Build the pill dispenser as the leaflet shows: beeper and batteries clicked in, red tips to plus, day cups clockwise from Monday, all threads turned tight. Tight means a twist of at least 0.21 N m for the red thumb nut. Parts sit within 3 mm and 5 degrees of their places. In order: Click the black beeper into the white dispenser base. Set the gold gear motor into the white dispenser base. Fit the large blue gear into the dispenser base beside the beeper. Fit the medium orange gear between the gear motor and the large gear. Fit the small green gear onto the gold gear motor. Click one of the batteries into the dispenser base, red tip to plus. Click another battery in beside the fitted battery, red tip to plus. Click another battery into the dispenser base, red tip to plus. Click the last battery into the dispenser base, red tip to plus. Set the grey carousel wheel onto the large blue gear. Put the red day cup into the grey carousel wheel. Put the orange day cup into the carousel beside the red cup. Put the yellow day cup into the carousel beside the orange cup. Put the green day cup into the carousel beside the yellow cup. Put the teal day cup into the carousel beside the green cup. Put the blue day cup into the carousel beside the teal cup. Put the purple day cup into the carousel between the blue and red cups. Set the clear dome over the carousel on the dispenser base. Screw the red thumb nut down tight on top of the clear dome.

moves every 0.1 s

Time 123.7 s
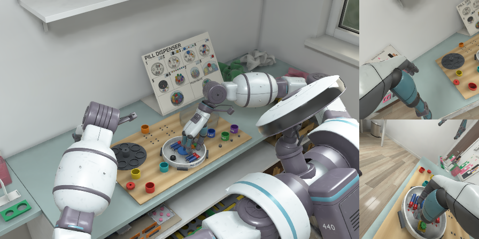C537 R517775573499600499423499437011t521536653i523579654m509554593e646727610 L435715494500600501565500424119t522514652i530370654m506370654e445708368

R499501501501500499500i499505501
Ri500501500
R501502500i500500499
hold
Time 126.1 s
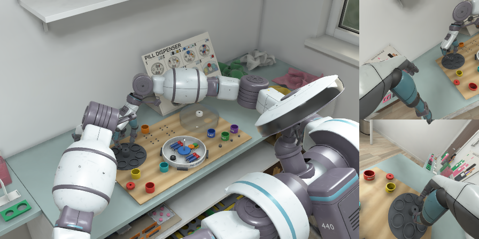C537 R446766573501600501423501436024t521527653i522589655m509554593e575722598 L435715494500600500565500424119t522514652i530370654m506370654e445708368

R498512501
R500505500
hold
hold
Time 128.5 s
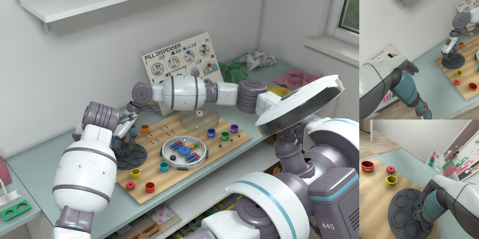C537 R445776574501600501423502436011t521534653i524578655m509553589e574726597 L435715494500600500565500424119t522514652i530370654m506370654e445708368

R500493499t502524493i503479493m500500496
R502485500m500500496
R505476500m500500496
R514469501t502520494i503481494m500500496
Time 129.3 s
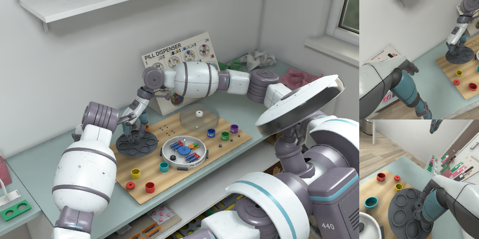C537 R460757574501600502423502436011t521535653i524579655m509554580e588717604 L435715494500600501565500424119t522514652i530370654m506370654e445708368

R563478504e559493519
R563484503e559495515
R562489503e559498512
R557493503499500499500e556499509
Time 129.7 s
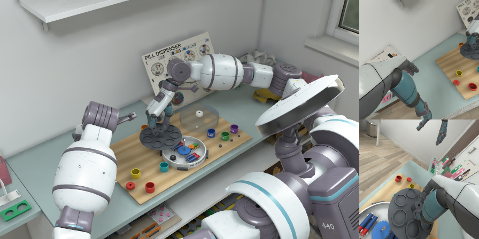C537 R485750576500600501423501436011t522536653i524579655m509555579e612715611 L435715494500600501565500424119t522514652i530370654m506370654e445708368

R551498503e550501506
R542502502
R533505502
R523508501
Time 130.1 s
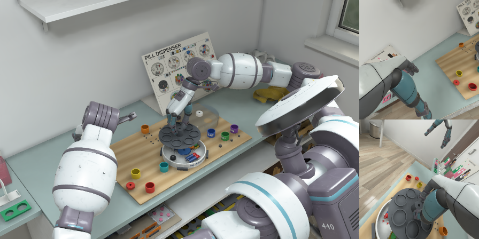C537 R502750576500600501423501436011t522536653i524579655m509555579e629716612 L435715494500600501565500424119t522514652i530370654m506370654e445708368

R513508501
R505507500500500500500
R501504500
hold
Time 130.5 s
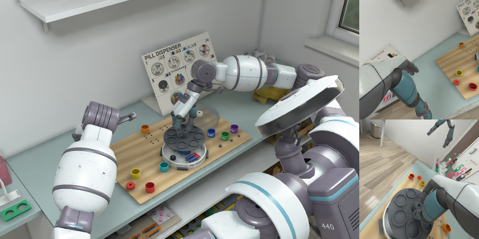C537 R506753577500600501423501436011t522536653i524579655m509555579e633718612 L435715494500600500565500424119t522514652i530370654m506370654e444708368

hold
hold
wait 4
R499500502499500501500
R499501502
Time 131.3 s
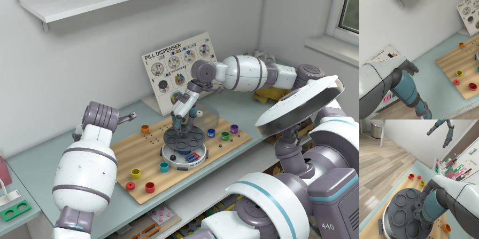C537 R506753577500600500423500436011t522536653i524579655m509555579e633718612 L435715494500600500565500424119t522514652i530370654m506370654e444708368

R500503502
R500504500
R500504500
R500504499
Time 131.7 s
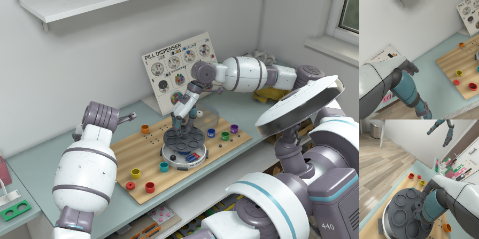C537 R506755577500600500423500436011t522536653i524579655m509555579e633719612 L435715494500600500565500424119t522514652i530370654m506370654e444708368

R500504500
R500504500
hold
R500500500
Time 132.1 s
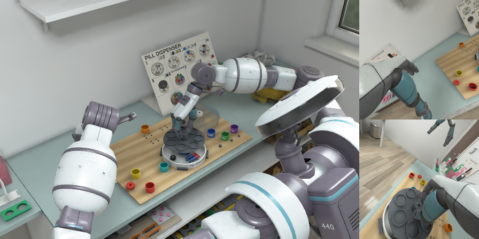C537 R506756577500600500423500436011t522536653i524579655m509555579e633720612 L435715494500600500565500424119t522514652i530370654m506370654e444708368

hold
hold
R500506500t504522493i503477492m500501499
R500512500e502501500
R500517500
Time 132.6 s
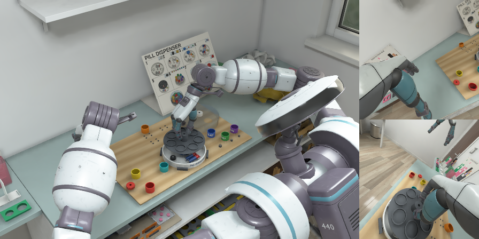C537 R506758577500600500423500436011t523536653i524579655m509556578e634720612 L435715494500600500565500424119t522514652i530370654m506370654e445708368

R500516500500499500500
R500516500
R500515500
R500514500t500521493
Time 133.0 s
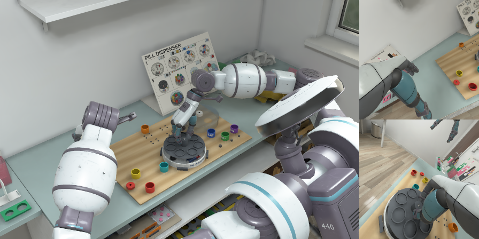C537 R505765577500600500424500435011t524536653i523579655m509556578e634723612 L435715494500600500565500424119t522514652i530370654m506370654e444708368

R500513500500499500500
R500510500
R500509500
R500507500
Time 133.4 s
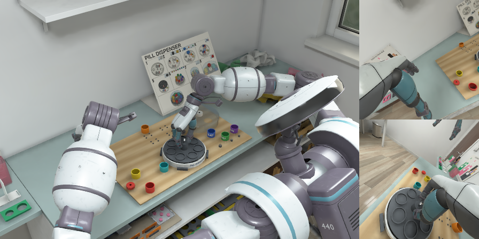C537 R506769577500600500424500435011t523536653i523579655m509556578e634725612 L435715494500600500565500424119t522514652i530370654m506370654e444708368

R500505500t500516496i502483495
Rt500506499i501494499
Rt500499500i501500500
Ri500501500
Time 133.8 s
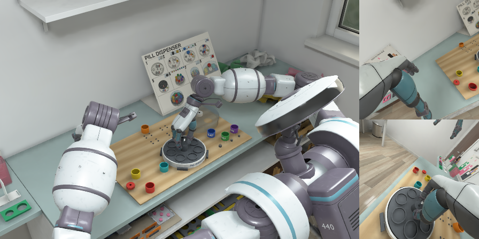C537 R506771577500600500424500435013t523534653i523580655m509556578e634726611 L435715494500600500565500424119t522514652i530370654m506370654e444708368

hold
Rt500500499i500501500
Rt500498500i500502500
Rt499493500i499508499m500499504
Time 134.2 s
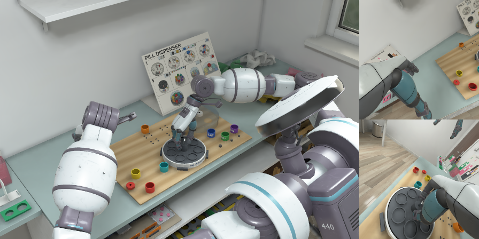C537 R506771577500600500424500435015t523533653i523582655m509556578e634726611 L435715494500600500565500424119t522514652i530370654m506370654e444708368

Rt499493500m500498508
Rt499496501i499505500m500499511
Ri500501500m500499509
Rt499501500m500501506
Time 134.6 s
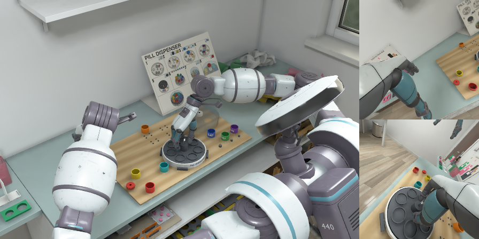C537 R506771577500600500424500435024t522527653i522589655m509554589e634726611 L435715494500600500565500424119t522514652i530370654m506370654e444708368

Ri500499500
Rm500501502
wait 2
Rt500502500i500497500
Rt500504500i501495500
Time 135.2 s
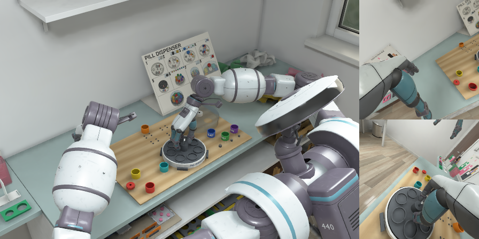C537 R506771577500600500424500435023t522528653i522588655m509555592e634726611 L435715494500600500565500424119t522514652i530370654m506370654e444708368

Ri501495500
Rt500503500i501495500
Rt500503500i500495500
Rt500503500i500495500
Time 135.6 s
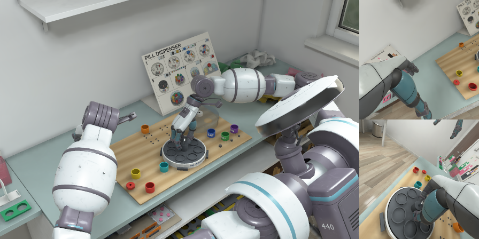C537 R506771577500600500424500435015t522532653i523582655m509555592e634726611 L435715494500600500565500424119t522514652i530370654m506370654e444708368

Rt499503500i500495500
Rt500499500i500499500
Rt500507498i501491497m500500499
Rt502516496i503483495m500499496
Rt502523493i504477492
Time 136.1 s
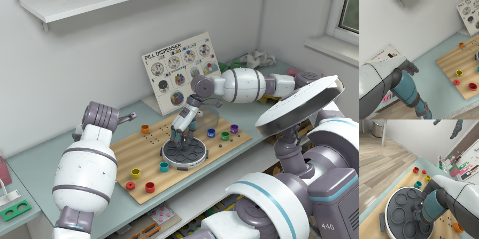C537 R505771577500600500424500435011t522535653i524578655m509554590e634726611 L435715494500600500565500424119t522514652i530370654m506370654e444708368

Rt502522494m500500496
R500500500500498500500t502522494m500500496
R500500500500496500500m500500496
R500500500500494500500m500500496
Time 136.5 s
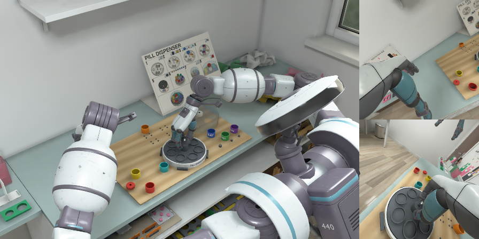C537 R506771577500600500427500432010t522535653i524578655m509554585e633726611 L435715494500600500565500424119t522514652i530370654m506370654e444708368

R500500499500493500500m500500496
R500500499500494500500e495498500
Rm500500496
Rt501511497i502489497m500500499
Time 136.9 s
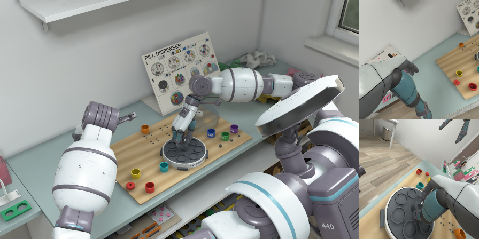C537 R505771577500600500431500427010t522535653i524578655m509554581e632726611 L435715494500600500565500424119t522514652i530370654m506370654e445708368

R500500500t500501500i500499500m500500502
Rt500499500i500501500
hold
Rt500499500i500500499
Ri500501500
Rt500495500i499505500
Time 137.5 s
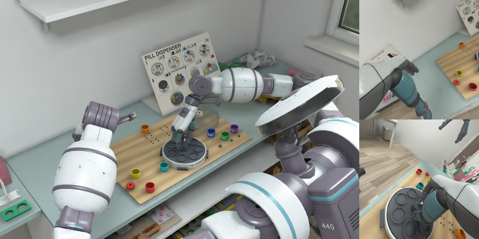C537 R505771577500600500431500427014t521533653i524581654m509554583e632726611 L435715494500600500565500424119t522514652i530370654m506370654e445708368

Rt500493500i498509500m500500505
Rt500494500i499507500m500500507
Rt500498500m499500507
Rm499500505
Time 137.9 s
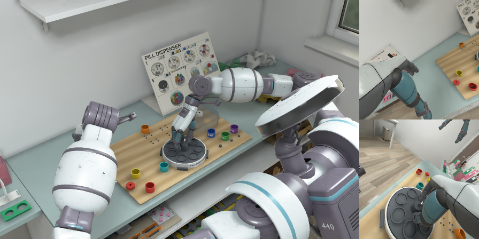C537 R505771577500600500431500427024t521527653i522589655m509554590e632726611 L435715494500600500565500424119t522514652i530370654m506370654e445708368

Rt500501500
hold
hold
R500494500
R500487500
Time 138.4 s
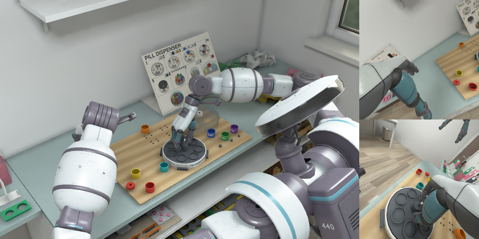C537 R506770577500600500431500427023t521528653i523589655m508554592e632726611 L435715494500600500565500424119t522514652i530370654m506370654e445708368

R499477499
R499472498t500498500i499502500
R496472493500501500500t500497500i499503500
R492476487e489485501
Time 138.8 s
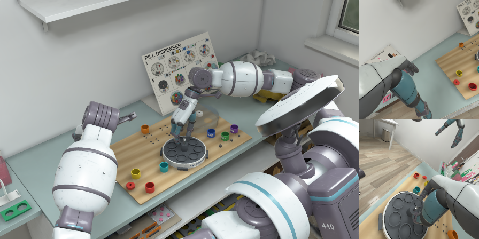C537 R505760576499600500431499428026t521526653i522590655m508554592e630722612 L435715494500600500565500424119t522514652i530370654m506370654e445708368

R485483476500502499500
R478489466500503499500
R472497455500504500500e467494498
R469502449500504500500e461494496
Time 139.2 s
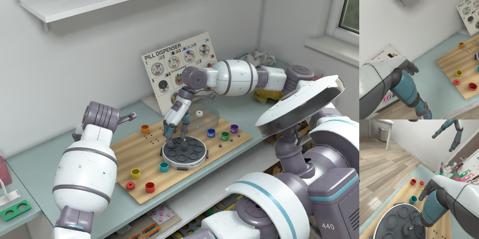C537 R497755563501600500428500431028t521525653i522592655m508554592e620718612 L435715494500600500565500424119t522514652i530370654m506370654e445708368

R467506446500505500500e457495494
R467510445500505501500e455498492
R468514447500505501500e457500491
R470517450500504501500e457503489
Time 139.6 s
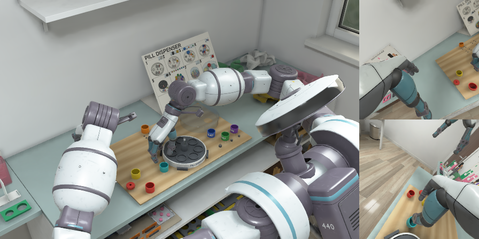C537 R484759542501600501424501436028t521525653i522592655m508554592e603716609 L435715494500600500565500424119t522514652i530370654m506370654e445708368

R474518457500504501500e462504489
R478519464500503501500e469506490
R484519474500502501500
R489519482500502501500
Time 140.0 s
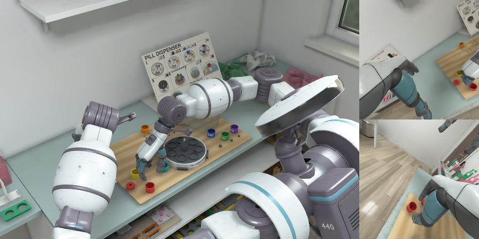C537 R474766527501600501421502439028t521525653i522592655m508554592e589718604 L435715494500600500565500424119t522514652i530370654m506370654e444708368

R495517491
R498512497
R499506500
R500502500500500500500
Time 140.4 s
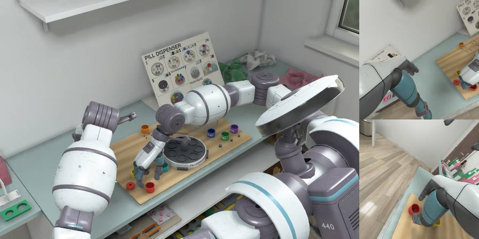C537 R473772525501600501420501440028t521525653i522592655m508554592e587721603 L435715494500600500565500424119t522514652i530370654m506370654e445708368

hold
R500500500
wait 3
R500504500
R500508501
